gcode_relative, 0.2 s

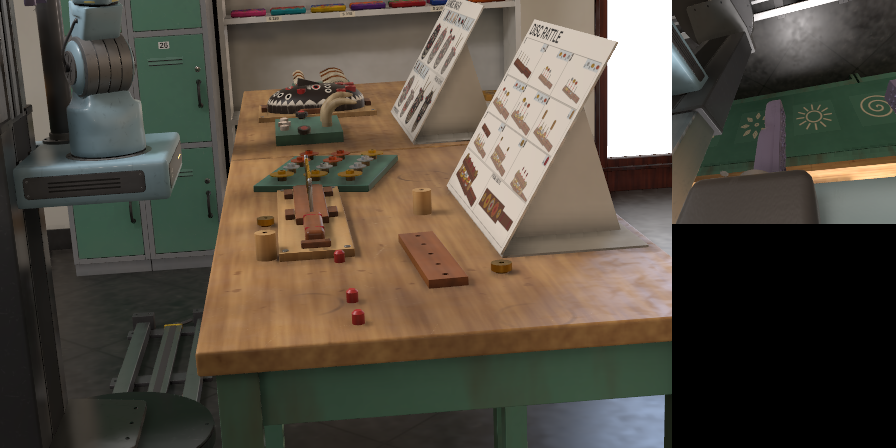R 42 -410 349, 0 0 -100, 0 -100 0, 72. Base. Camera 397 -2209 405, 5 97 -25, 100 -6 -6

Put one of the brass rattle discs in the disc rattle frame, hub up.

G91 G1 X0.0 Y0.0 Z0.0 A0.0 B0.0 C0.0 S69.0
